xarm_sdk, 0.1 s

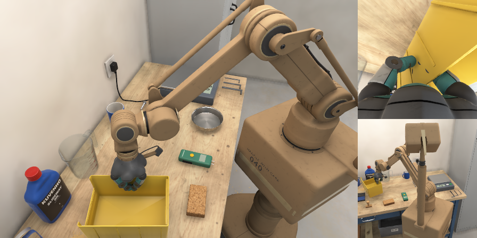R 664 -110 1059, 11 18 -98, 44 87 21, 0, tips 0 -14 116, 8 5 118, -7 4 117. Camera 730 319 1736, -34 -63 -69, -88 48 0
arm.set_servo_cartesian([664.3, -110.1, 1059.1, 168.0, 1.2, 152.7])
arm.set_gripper_position(0)
arm.move_thumb(0.0, -13.8, 116.0)
arm.move_index(7.9, 4.6, 118.4)
arm.move_middle(-7.2, 4.2, 117.5)

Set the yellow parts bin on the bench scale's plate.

arm.set_servo_cartesian([664.2, -110.3, 1062.9, 167.6, 1.2, 152.7])
arm.move_thumb(0.0, -1.6, 106.1)
arm.move_index(-11.0, -6.4, 98.4)
arm.move_middle(10.4, -6.5, 98.6)
